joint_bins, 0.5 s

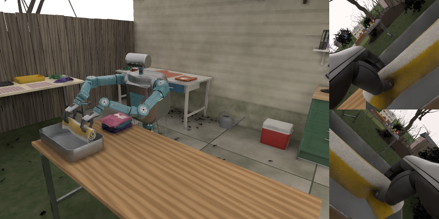R joints 101 27 -100 76 48 -53 66, 710 -145 927, 20 0 -98, 98 2 20, 20, tips 18 31 123, 20 66 125, 4 66 125. L joints 70 8 -43 71 15 -73 36, 712 86 928, 21 -1 -98, -98 5 -21, 18, tips 16 -32 124, 22 -65 125, 4 -65 125. Torso joints 245. Base. Camera 1412 1334 1576, -73 -59 -34, -63 77 2

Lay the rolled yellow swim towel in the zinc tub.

114 125 122 122 111 139 141 15 128 128 128 128 128 128 128 128 128 116 127 125 121 120 145 132 9 128 128 128 128 128 128 128 128 128 128 128 128 128
